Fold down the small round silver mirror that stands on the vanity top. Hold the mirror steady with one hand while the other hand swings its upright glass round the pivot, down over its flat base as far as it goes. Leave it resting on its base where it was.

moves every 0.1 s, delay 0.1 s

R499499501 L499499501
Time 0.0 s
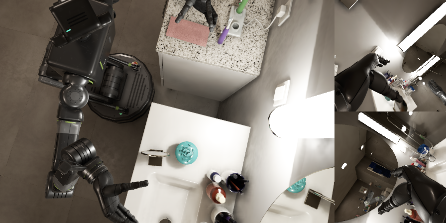C583 R486652207598485487488505401096t515488623i521606624m504606625r487607622l472604602e404720208 L526688348472494404405520526096t515512623i521394624m504394625r487393622l472396602e494753450

Lm500502500
Li498500500m500519499r500511501l500502501
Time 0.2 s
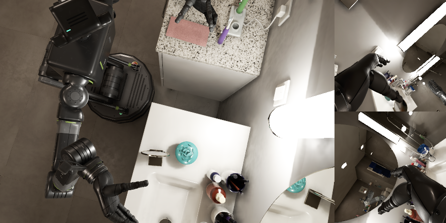C583 R486652207598485487488505401096t515488623i521606624m504606625r487607622l472604602e404720208 L526688348472494404405520526096t515512623i521394624m504394625r487393622l472396602e494753451

Li496500500m500544485r500542494l502524507
R500499501 Li495500500m502554462r502563467l506554496
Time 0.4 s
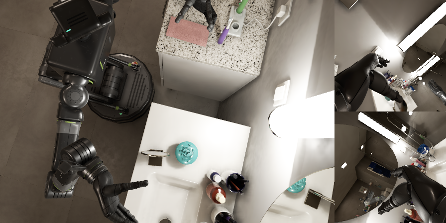C583 R486652207598485487488505401096t515488623i521606624m504606625r487607622l472604602e404720208 L526688348472494404405520526096t515512623i520394624m504408625r487402622l472398604e494753451

Lm502539457r503549448l507560467
Li498500500m502516471l504536455
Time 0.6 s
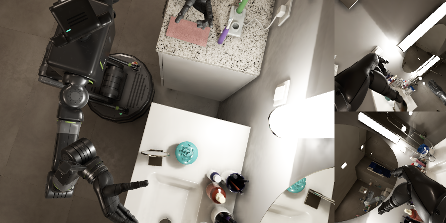C583 R486652207598485487488505401096t515488623i521606624m504606625r487607622l472604602e404720208 L526688348472494404405520526075t515512623i516395624m505449597r489452600l476440604e494753451

Ll501509467
Lm500501494l500499488
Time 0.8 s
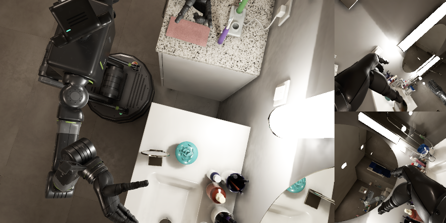C583 R486653207598485487488505401096t515488623i521606624m504606625r487607622l472604602e404720208 L526688348472494404405520526071t515512623i515395624m506457580r490461572l478463569e494753451

Li500501500m500500495r500499495l501499494
R499501504497499501500e510509500 L493493499501500500500t500494502i500506502
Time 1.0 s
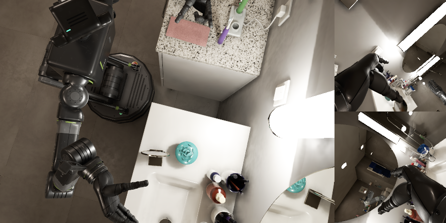C583 R486652207598485487488505401096t515488623i521606624m504606625r487607622l472604602e404720208 L526688348472494404405520526072t515512623i515395624m506457576r490461570l478462563e494753451

R498505508492497503500e514521500 L481482495504499500500t500489501i500511501
R497510510488496505500e513530501 L470475488507498500500t500489501i500514501
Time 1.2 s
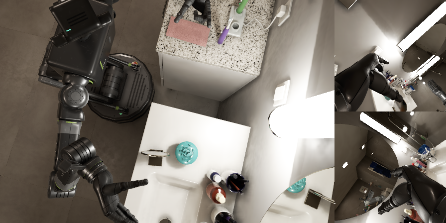C583 R486653208598486489489502401096t515488623i521606624m504606625r487607622l472604602e406721208 L524686348473495404405519526066t515509624i515399625m506457574r490460566l479461560e494752451

R494513511485496506500 L462474480509498500500t500491500i500508500
R493515511484496506500 L460479472509498500500t500490501i500509501m500500499r500500499l500500499
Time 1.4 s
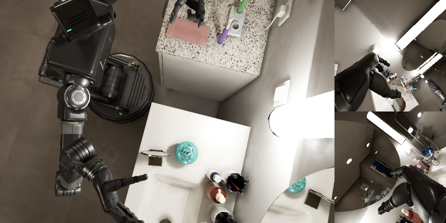C583 R485656210599489493492491401096t515488623i521606624m504606625r487607622l472604602e409728208 L517681344474501403405517526053t515501625i515409626m506457574r490460566l479461560e498746450

R494516510484495506500 L461487465509498500500t500499500i500501500m500499500r500499500l499500500
R495516509484495507500 L466497461509498500500t500497500i500503500l500499500
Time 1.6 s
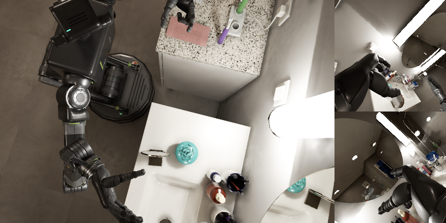C583 R484660213600493497496479402096t515488623i521606624m504606625r487607622l472604602e412736210 L508677337476507403405516525046t515495625i515413626m506457574r490460566l479461559e506738444

R494516509484495507500 L470505458509499500500t501484499i501515499m500500498r500500498l500499498
R494517510484495507500 L473512456510499500500t500501499i500498499m500500501r500501500l501500500
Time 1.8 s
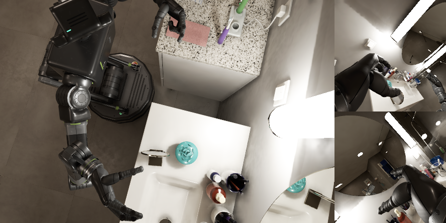C583 R483664214600498502501468405096t515488623i521606624m504606625r487607622l472604602e414743212 L502678328477514404404514525045t515495625i515414626m506456574r490459566l479461559e513730435

R495517509483495507500 L477517456510498500500t499505499r500500501l500501501
R496517509483495506500 L481521457509498500500t499508500i499490500m500500501
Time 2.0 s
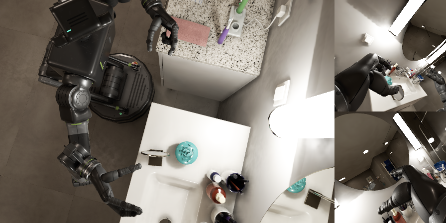C583 R482668216600504505506457410096t515488623i521606624m504606625r487607622l472604602e415750214 L496681318478521405404512525039t516491625i516417626m506456574r490460565l479461559e519724424

R495517509484495506500 L484524458509498500500
R496517509484495507500 L486528458509498500500
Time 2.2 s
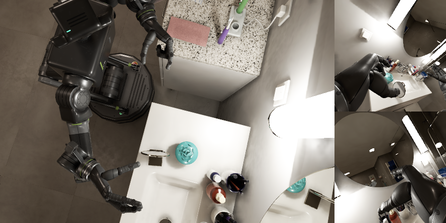C583 R481672218599509508512446416096t515488623i521606624m504606625r487607622l472604602e416756217 L493686309479527406404510524047t515495624i515411625m506456574r490460566l478461560e522720412

R496516509483495507500 L488529458509498499500e501491453
R497517509483495506500 L491531459510498500500e499493457
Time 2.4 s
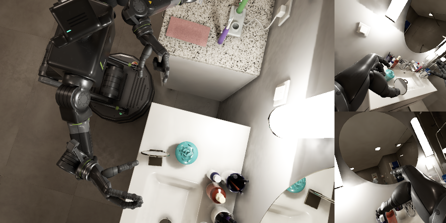C583 R480676220598516510518437424096t515488623i521606624m504606625r487607622l472604602e415760219 L490693299481534408403509524047t515496625i515410626m506456574r490460566l478461560e523718401

R497517509484495506500 L493531460510498500500e497497459
R498517509484495507500 L495533462509498500500e495501462
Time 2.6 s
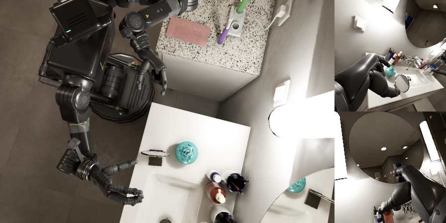C583 R479681221597521511523429433096t515488623i521606624m504606625r487607622l472604602e414764221 L488700290482541411403507523047t515496625i515410626m506456574r490460566l478461560e523716392

R498517509484495507500 L496534462509498500500e493503463
R499518509484495507500 L497535463509498500500e492505465
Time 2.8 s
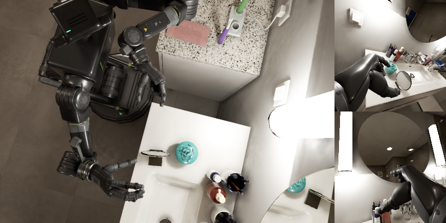C583 R479685223595528512529423443096t515488623i521606624m504606625r487607622l472604602e412767223 L487708281483547413403506522047t515496625i515410626m506456574r490460566l478461560e521716384

R500517509484495507500 L498536464509498500500e491501468
R502517509484495507500 L500537465509498500500e491488473
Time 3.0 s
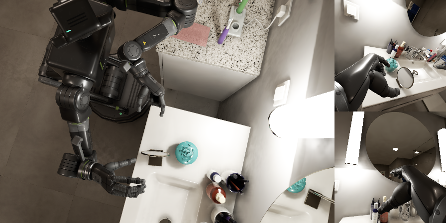C583 R479689225593534512536419454096t515488623i521606624m504606625r487607622l472604602e410769225 L487716273484553417402504521047t515496625i515410626m506456574r490460566l478461560e520717376

R502517509484495506500 L501537465509498500500e489474475
R503516509484495506500 L503537467509498500500e487472475
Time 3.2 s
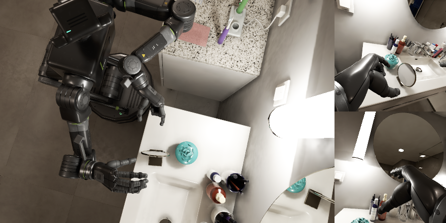C583 R479694226591540511541416465096t515488623i521606624m504606625r487607622l472604602e409771226 L487725265486558420402503520047t515496625i515410626m506456574r490460566l478461560e518715370

R505515509485495506500 L505536470509498500500e487485475
R506514508487496506500 L505532475507498500500
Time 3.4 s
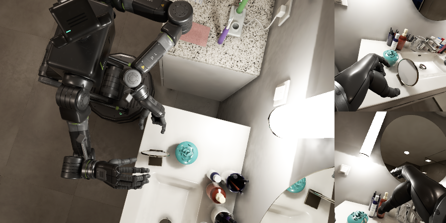C583 R480697228589545509546414477096t515488623i521606624m504606625r487607622l472604602e408772228 L488734258487564424402502518047t515496625i515410626m506456574r490460566l478461560e515709365

R506511507489497505500 L504526480506499500500
R503506505492498503500 L503517488504499500500
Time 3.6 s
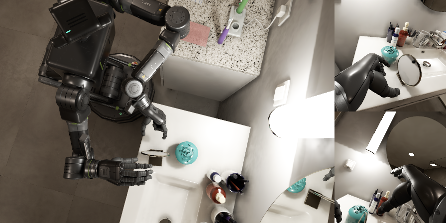C583 R481701229587550507550415486096t515488623i521606624m504606625r487607622l472604602e407772228 L489741253488568427401501517047t515496625i515410626m506456574r490460566l478461560e513710360

R501501503 L501506496
hold
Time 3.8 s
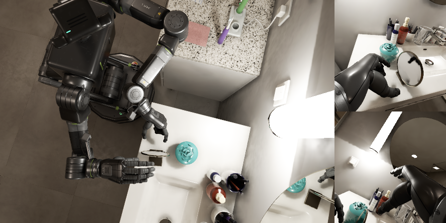C583 R482702229586551505552415491096t515488623i521606624m504606625r487607622l472604602e406772228 L490744250488570429401500517047t515496625i515410626m506456574r490460566l478461560e511712357

hold
hold
hold
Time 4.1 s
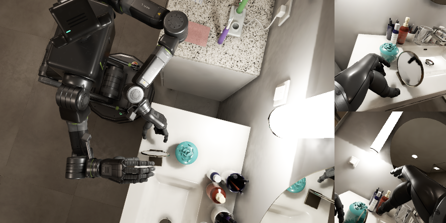C583 R482702230586551505552415491096t515488623i521606624m504606625r487607622l472604602e406772228 L490744250488569429401500516047t515496625i515410626m506456574r490460566l478461560e511712356

R499498502 L499498501
R499497503 L498497502
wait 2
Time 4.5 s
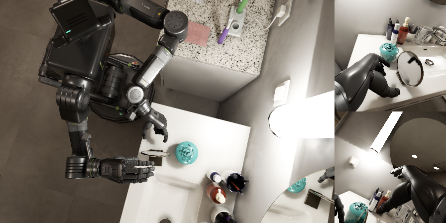C583 R482702230586551505552415491096t515488623i521606624m504606625r487607622l472604602e406772228 L490744250488569429401500516047t515496625i515410626m506456574r490460566l478461560e511712356

R500499502 L500500500
R504500505497499502500 L500507492
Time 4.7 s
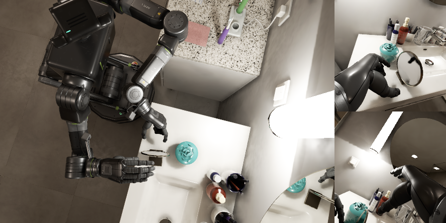C583 R482702230586551505552415491096t515488623i521606624m504606625r487607622l472604602e406772227 L490744251488569429401500516047t515496625i515410626m506456574r490460566l478461560e511712356

R510501509493497503500 L500514483
R516502513491497504500 L501518479500501500500e490509483
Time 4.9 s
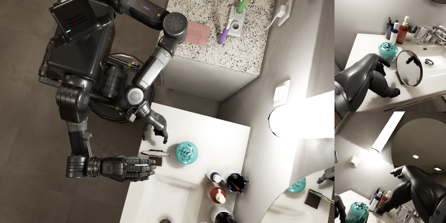C583 R483702231585553505553416494096t515488623i521606624m504606625r487607622l472604602e406771227 L490746248488569429401500517047t515496625i515410626m506456574r490460566l478461560e511712355

R520504516491497504500 L501518479e490515484
R520507517491497504500 L501515484500500500500e491523487
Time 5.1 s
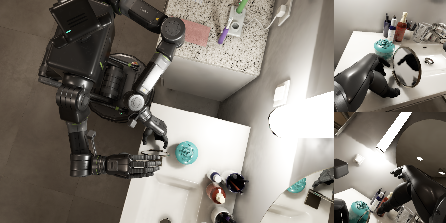C583 R487703234583556503556417501096t515488623i521606624m504606625r487607622l472604602e406768225 L490750243487570429402500517047t515496625i515410626m506456574r490460566l478461560e509715352

R519509516490496504500 L501514488
R517509515490496504500 L501511492
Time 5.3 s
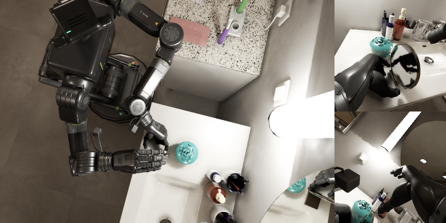C583 R492705237581559501559419508096t515488623i521606624m504606625r487607622l472604602e406766223 L490754239487570430402500517047t515496625i515410626m506456574r490460566l478461560e507719349

R514510512491497504500 L500508495t500499500i500501500
R510509510492497504500 L499505499t500497500i500504500
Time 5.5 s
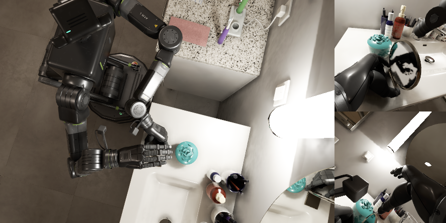C583 R495708240579561499561422516096t515488623i521606624m504606625r487607622l472604602e405763221 L491756238487570429402500517047t515496625i515410626m506456574r490460566l478461560e506722348

R507507508493498503500 L500503501e498510499
R504504504496499502500 L500503501t499496500i500504500
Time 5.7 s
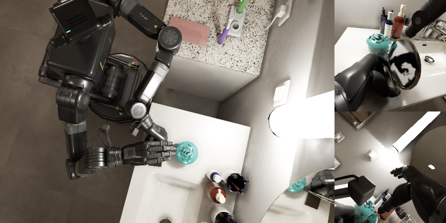C583 R497710241577564497563425521096t515488623i521606624m504606625r487607622l472604602e405761220 L491757237488569429402500517046t516495625i515411626m506456574r490460566l478461560e505723347

Li499504500
Lt498496500i499505500
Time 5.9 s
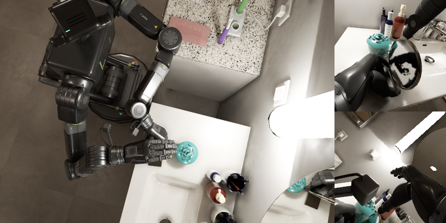C583 R498711242576565496564426523096t515488623i521606624m504606625r487607622l472604602e405760220 L491757237488569429401500517045t517494625i516412626m506456574r490460566l478461560e505725347

hold
Lt498496500
Li499505500
hold
Lt498497500
